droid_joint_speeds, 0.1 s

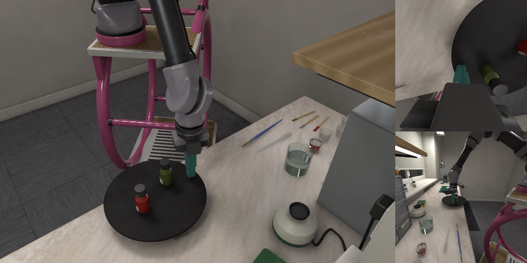R joints -29 55 6 98 -18 32 9, 718 228 61, 0 0 -100, 40 -92 0, 0. Camera 1278 316 656, -77 -10 -63, -12 99 0

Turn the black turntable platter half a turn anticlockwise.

[0.04, 0.12, 0.00, -0.18, -0.02, 0.07, -0.07, 0.99]
